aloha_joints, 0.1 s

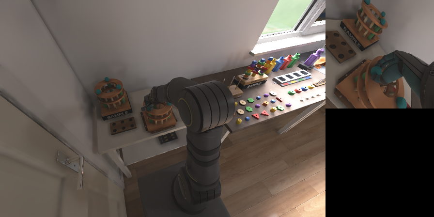R joints 5 12 7 121 15 10 -21, 500 35 168, 0 0 -100, 99 13 0, 21, tips 13 22 104, 20 56 105, 6 55 106. Torso joints 574. Base. Camera 12 133 742, 61 -22 -76, -34 -94 0
[0.094, 0.208, 0.123, 2.119, 0.268, 0.181, -0.365, 0.25, 0.013, 0.022, 0.104, 0.020, 0.056, 0.105, 0.006, 0.055, 0.106, 0.574, 0.000, 0.000, 0.000]

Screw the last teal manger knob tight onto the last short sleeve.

[-0.554, 0.222, -0.468, 2.129, -0.292, 0.194, 0.533, 0.07, 0.014, 0.034, 0.101, 0.019, 0.049, 0.103, 0.005, 0.046, 0.103, 0.574, 0.000, 0.000, 0.000]
